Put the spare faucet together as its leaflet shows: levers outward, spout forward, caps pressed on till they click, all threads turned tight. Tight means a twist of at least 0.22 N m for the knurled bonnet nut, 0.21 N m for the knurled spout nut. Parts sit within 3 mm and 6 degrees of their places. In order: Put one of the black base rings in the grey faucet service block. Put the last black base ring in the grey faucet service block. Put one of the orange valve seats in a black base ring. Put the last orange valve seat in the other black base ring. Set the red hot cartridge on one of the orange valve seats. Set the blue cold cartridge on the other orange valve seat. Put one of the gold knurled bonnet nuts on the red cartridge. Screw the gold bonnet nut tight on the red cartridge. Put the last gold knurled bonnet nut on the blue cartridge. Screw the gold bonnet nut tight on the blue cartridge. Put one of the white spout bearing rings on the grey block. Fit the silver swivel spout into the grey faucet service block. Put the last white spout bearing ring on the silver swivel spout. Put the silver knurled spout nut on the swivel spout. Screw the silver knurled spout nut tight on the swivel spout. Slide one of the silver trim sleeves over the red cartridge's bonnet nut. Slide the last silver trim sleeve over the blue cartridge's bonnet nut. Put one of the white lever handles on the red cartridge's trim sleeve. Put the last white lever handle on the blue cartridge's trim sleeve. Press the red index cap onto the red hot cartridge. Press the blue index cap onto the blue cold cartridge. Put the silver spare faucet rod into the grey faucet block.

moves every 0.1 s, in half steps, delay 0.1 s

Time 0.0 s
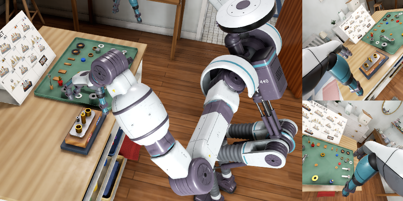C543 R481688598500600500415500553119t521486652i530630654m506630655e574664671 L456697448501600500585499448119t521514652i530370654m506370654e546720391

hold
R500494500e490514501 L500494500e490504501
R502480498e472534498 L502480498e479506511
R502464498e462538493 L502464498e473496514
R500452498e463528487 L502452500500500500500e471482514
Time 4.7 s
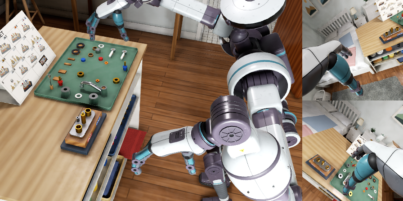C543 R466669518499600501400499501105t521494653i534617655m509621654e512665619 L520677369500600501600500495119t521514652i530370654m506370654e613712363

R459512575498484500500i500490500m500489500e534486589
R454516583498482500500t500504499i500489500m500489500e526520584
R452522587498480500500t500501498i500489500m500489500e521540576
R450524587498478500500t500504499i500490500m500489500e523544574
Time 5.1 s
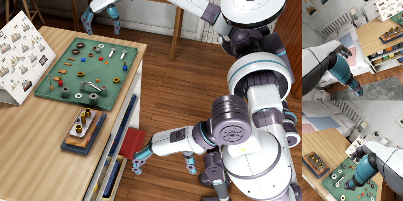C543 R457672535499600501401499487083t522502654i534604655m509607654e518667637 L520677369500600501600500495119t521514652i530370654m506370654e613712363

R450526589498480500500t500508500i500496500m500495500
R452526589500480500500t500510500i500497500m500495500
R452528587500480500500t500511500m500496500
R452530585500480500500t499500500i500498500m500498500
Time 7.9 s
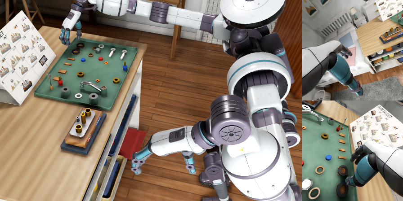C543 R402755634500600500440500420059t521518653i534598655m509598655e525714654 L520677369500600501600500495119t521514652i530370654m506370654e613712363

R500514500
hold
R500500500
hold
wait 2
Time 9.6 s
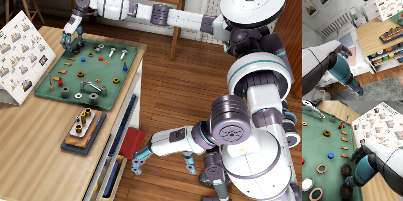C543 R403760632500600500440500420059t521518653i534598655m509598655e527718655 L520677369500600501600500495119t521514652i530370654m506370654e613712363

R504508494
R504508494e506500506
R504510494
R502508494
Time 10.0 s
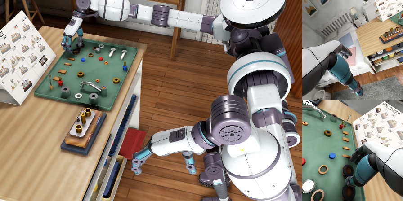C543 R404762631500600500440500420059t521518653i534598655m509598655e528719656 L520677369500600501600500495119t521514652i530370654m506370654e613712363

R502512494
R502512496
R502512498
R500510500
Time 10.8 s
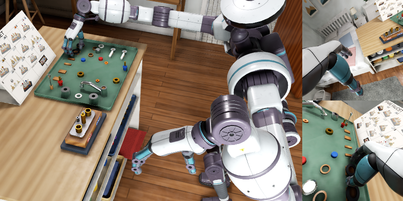C543 R405766630500600500440500420059t521518653i534598655m509598655e528721656 L520677369500600501600500495119t521514652i530370654m506370654e613712363

R498502500
R500502500
R500504500
hold
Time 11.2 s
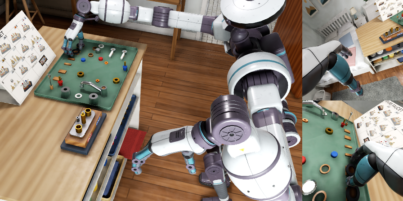C543 R405767630500600500440500420059t521518653i534598655m509598655e528721656 L520677369500600501600500495119t521514652i530370654m506370654e613712363

R500504500
hold
R500504500
R500500500
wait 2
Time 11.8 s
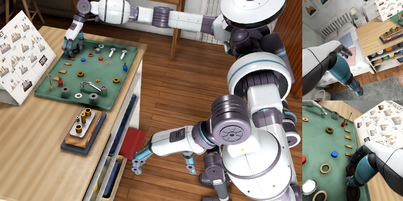C543 R405767630500600500440500420059t521518653i534598655m509598655e528721656 L520677369500600501600500495119t521514652i530370654m506370654e613712363

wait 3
R504500502t500502500i500497500m500497500
R506500504502500500500t500505500i500495500m500495500
Ri500495500
Rt500504500i500495500m500495500
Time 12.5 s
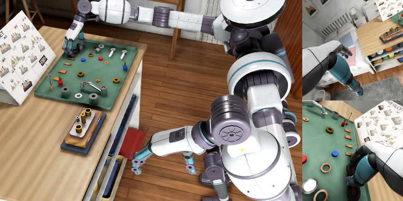C543 R406767630500600501440500420053t521520653i534594655m509594654e529721657 L520677369500600501600500495119t521514652i530370654m506370654e613712363

Rt500504500i500495500m501495500
Rt500504500i500495500m501495500
Rt500504500i500495500m501500500
Rt500505500i500495500m500501500
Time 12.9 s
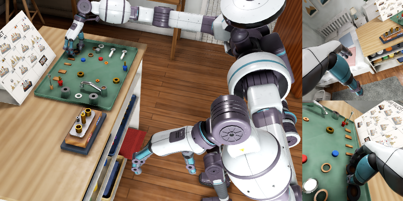C543 R405767630500600501440500420044t521525654i534588655m509590655e529721657 L520677369500600501600500495119t521514652i530370654m506370654e613712363

Rt500505500i500494500
Rt500502499i500499499m499497499
Rt501506499i499497499m499494499
Rt501511497i499495498m500492498
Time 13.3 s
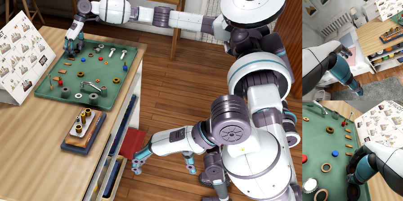C543 R406767630500600501440500420041t521527653i534587655m509591655e529721657 L520677369500600501600500495119t521514652i530370654m506370654e613712363

R500500500t501511498i499494499
Rt501511498i499492499
hold
hold
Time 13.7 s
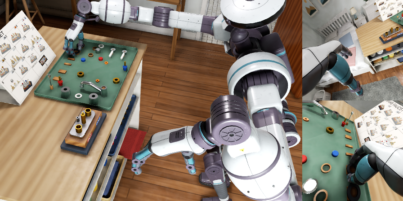C543 R405767630500600501440500420038t521529653i534587655m509588654e529721657 L520677369500600501600500495119t521514652i530370654m506370654e613712363

Ri499492498
hold
hold
R502490502
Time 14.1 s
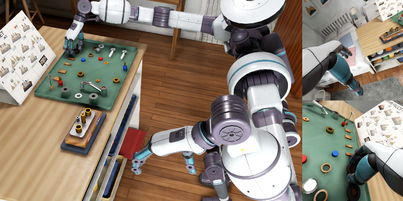C543 R405767630500600501440500420038t521529653i534586655m509588654e529721657 L520677369500600501600500495119t521514652i530370654m506370654e613712363

R502476500
R500458498
R501444490
R504430476500502500500
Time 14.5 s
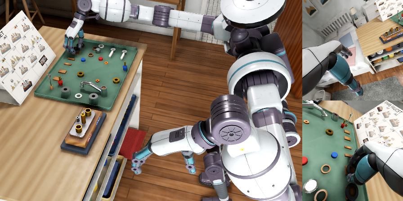C543 R406761630500600501440500420038t521528653i534586655m509588654e529718658 L520677370500600501600500495119t521514652i530370654m506370654e613712363

R509424461t502507499i499495499m500497500
R514422445500502500500e499472508
R515428431500504500500t502508499i499494499e500474506
R517438421m500497499e498480502
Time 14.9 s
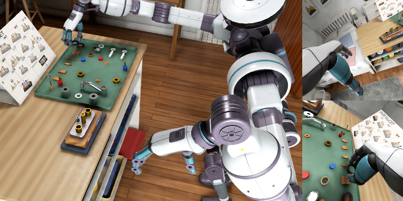C543 R408745620499600501439500421038t522528653i534586655m509588655e529713659 L520677369500600501600500495119t521514652i530370654m506370654e613712363

R518446415498504498500t501510499m500496499
R518454411498504498500t501511498i499493499
R518458407498504500500
R521464405500504500500
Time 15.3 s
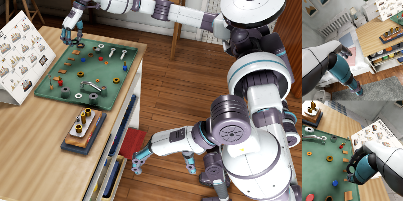C543 R411733602500600501436500423038t522528653i534586655m509587655e527710657 L520677369500600501600500495119t521514652i530370654m506370654e613712363

R523468403500504500500i499493498e485486483
R521472401498504500500e485486481
R521476403498504500500e484490477
R521478403500504500500e480492471
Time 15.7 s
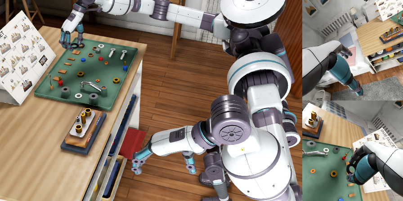C543 R416727581500600500434500425038t522528653i534586655m509587655e523708653 L520677369500600501600500495119t521514652i530370654m506370654e613712363

R523482401500504500500e480494469
R523486399498504500500e478496464
R521486399498504500500e477492460
R521488399500504500500e477490458
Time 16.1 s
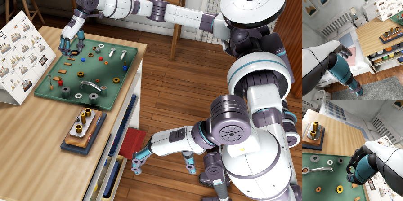C543 R421723559500600500431500427038t522528653i534586655m509587655e518706645 L520677369500600501600500495119t521514652i530370654m506370654e613712363

R523490399500504500500
R523496399498506500500
R521496399
R521498399500504502500e476492444
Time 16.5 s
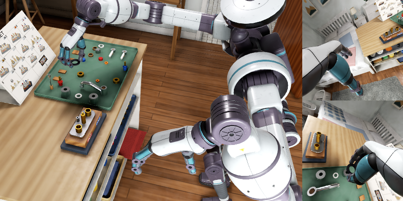C543 R425721537500600500428500430038t522528653i534586655m509587655e513705634 L520677369500600501600500495119t521514652i530370654m506370654e613712363

R523500399500504502500e476488442
R523504399500504500500e478490440
R523508399500506500500
R523510399t500511498
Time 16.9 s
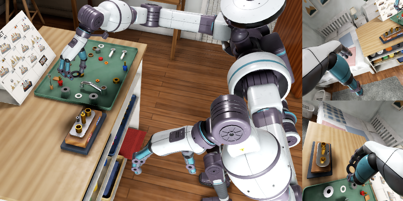C543 R430722515500600500426500432038t522528653i534586655m509587655e508703621 L520677369500600501600500495119t521514652i530370654m506370654e613712363

R523514399500504502500
R521516399498504502500e485496433
R521522401498504500500e487498431
R521528403500506500500t501510498
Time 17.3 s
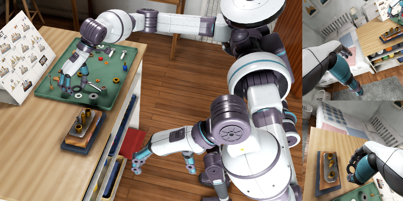C543 R434725494500600500424500435038t521528653i534586655m509587655e505703606 L520677369500600501600500495119t521514652i530370654m506370654e613712363

R523534405t501511498
R520544413500504502500
R517552423t501509498i499494499m500497499
R512558445498502502500t501510498i499493499m500496499e499522458
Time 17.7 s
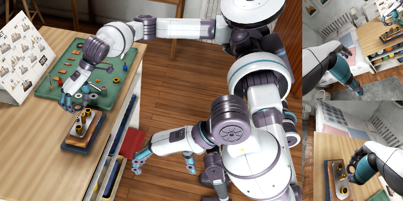C543 R439733474500600500422500438038t521528653i534586654m509587655e504707591 L520677369500600501600500495119t521514652i530370654m506370654e613712363

R506556466t501511498
R503546484
R502536494500500500500t501509499i499494499m500497499
R500518500t501507499i499495499m500498499
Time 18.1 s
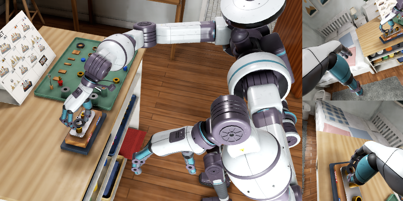C543 R440744467500600500421500438038t521528653i534586655m509587655e504711588 L520677369500600501600500495119t521514652i530370654m506370654e613712363

hold
hold
hold
R500502500
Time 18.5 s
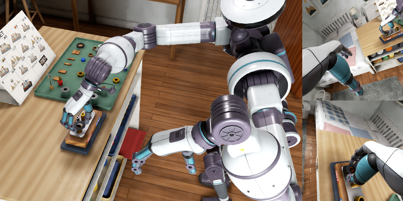C543 R440746467500600500421500438039t521528653i533586655m509588654e504712588 L520677369500600501600500495119t521514652i530370654m506370654e613712363

R500504498
R500506498
R500508500
R500508500
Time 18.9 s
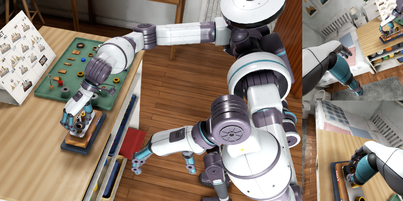C543 R440747467500600500421500438039t521528653i533586655m509588654e504713588 L520677369500600501600500495119t521514652i530370654m506370654e613712363

R500506500
hold
R500502500
R500502500
R498504500
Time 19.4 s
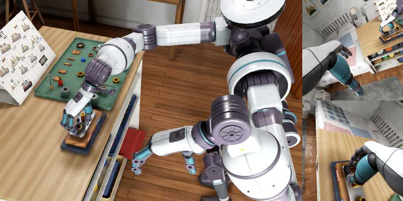C543 R440748467500600500421500438039t521528653i533586655m509588654e504713588 L520677369500600501600500495119t521514652i530370654m506370654e613712363

R498504500
R500506500
R500500500t501509498
Ri500494499
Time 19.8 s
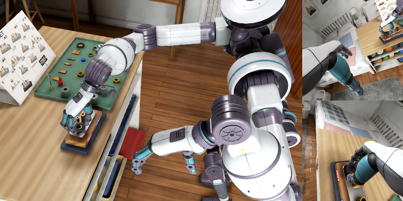C543 R440748467500600500421500438039t521528653i533586655m509587654e505713588 L520677369500600501600500495119t521514652i530370654m506370654e613712363

hold
hold
hold
hold
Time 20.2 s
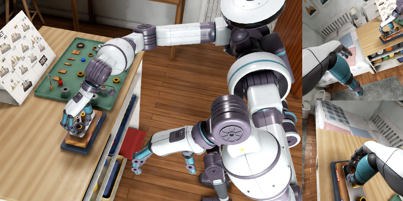C543 R440748467500600500421500438038t521528653i534586655m509588654e505713588 L520677369500600501600500495119t521514652i530370654m506370654e613712363

hold
R500498500500502500500
R498498500
R496498500
R494498500
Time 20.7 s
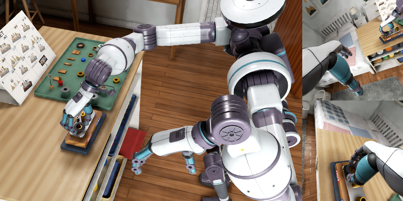C543 R440748467500600500421500439038t521528653i534586655m509588654e504713588 L520677369500600501600500495119t521514652i530370654m506370654e613712363

R496500500
R500502500
R500506500
R500506500
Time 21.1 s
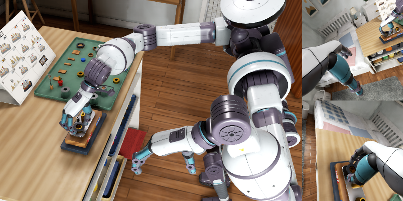C543 R439748467500600500421500439038t521528653i534586655m509588654e505713587 L520677369500600501600500495119t521514652i530370654m506370654e613712363

hold
R500504500
R500506500t502510498i498493498m500496499
R500500500t502511498
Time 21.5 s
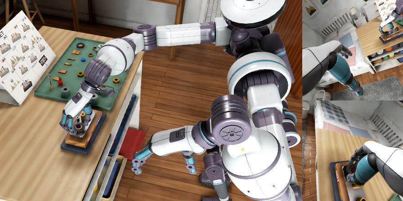C543 R439748467499600500421500439038t521528653i534586655m509587654e505714587 L520677369500600501600500495119t521514652i530370654m506370654e613712363

hold
hold
hold
hold
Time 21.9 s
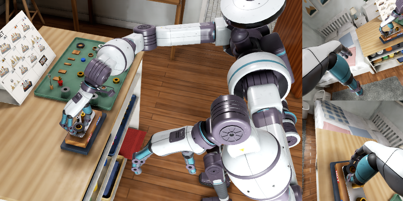C543 R439748467500600500421500439038t521528653i533586655m509587654e505714587 L520677369500600501600500495119t521514652i530370654m506370654e613712363

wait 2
R498500502
R496502502502498500500
hold
R498502498
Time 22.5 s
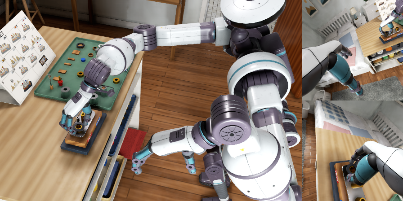C543 R439748467500600501421500438038t522528653i533586655m509587654e504713587 L520677369500600501600500495119t521514652i530370654m506370654e613712363

R500502496
R502502496
R504502496
R506502498
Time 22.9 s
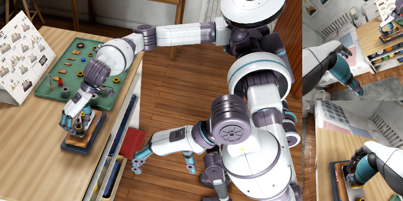C543 R439748467500600501421500438038t521528653i533586654m509587654e505713587 L520677370500600501600500495119t521514652i530370654m506370654e613712363

hold
R504500502
hold
R502502502
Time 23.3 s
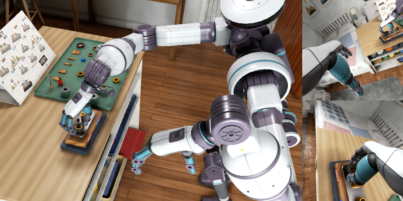C543 R439748467499600501421500438038t521529653i533587655m509588654e504713587 L520677369500600501600500495119t521514652i530370654m506370654e613712363

R500502502
R498502500
hold
R502502498
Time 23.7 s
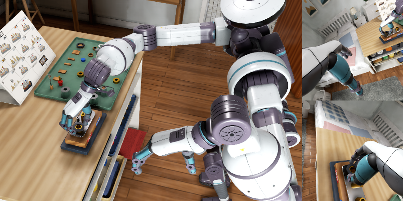C543 R439748467500600501421500438038t521529653i533586654m509588654e505714587 L520677369500600501600500495119t521514652i530370654m506370654e613712363

hold
hold
hold
hold
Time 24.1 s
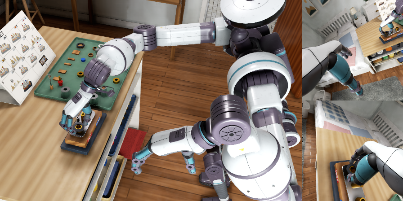C543 R439748467500600501421500438038t521529653i533586655m509588654e505714587 L520677369500600501600500495119t521514652i530370654m506370654e613712363

R502502496
R504504496498500500500
R504508496
R500500498500500500500
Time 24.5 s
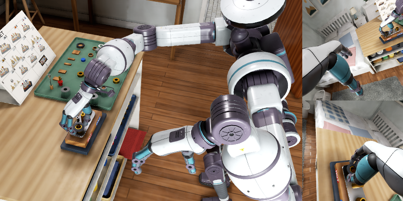C543 R439749467499600500421500438038t520529653i533586654m509588654e505714587 L520677370500600501600500495119t521514652i530370654m506370654e613712363

hold
R502500498
hold
hold
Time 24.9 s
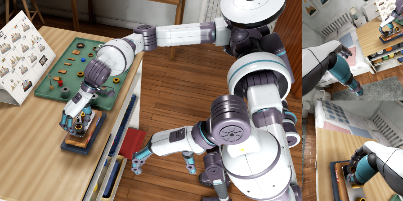C543 R439748467499600501421500438038t521529653i533586654m509588654e505714587 L520677369500600501600500495119t521514652i530370654m506370654e613712363

hold
R502496500
R500492502
R500490502
R500490502
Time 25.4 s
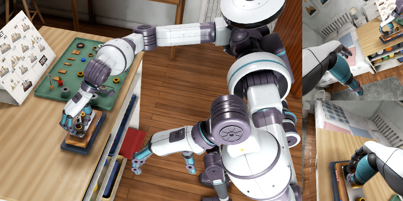C543 R439748467499600501421500438038t522528653i533586654m509588654e504713587 L520677369500600501600500495119t521514652i530370654m506370654e613712363

hold
hold
hold
hold
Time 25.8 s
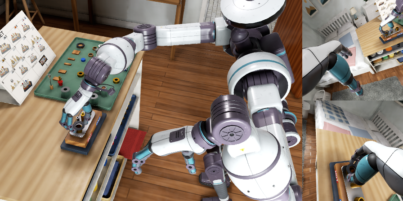C543 R439747467499600501421500438038t522528653i533586654m509588654e504713587 L520677369500600501600500495119t521514652i530370654m506370654e613712363

hold
R500502498
hold
R500504498
hold
R500504500
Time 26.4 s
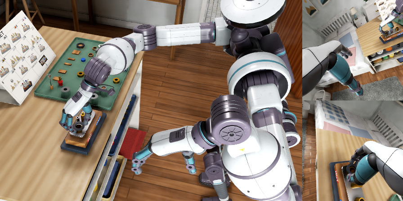C543 R439747467499600501421500438038t522528653i533586654m509588654e505713587 L520677369500600501600500495119t521514652i530370654m506370654e613712363

hold
R500504500
hold
R500504500
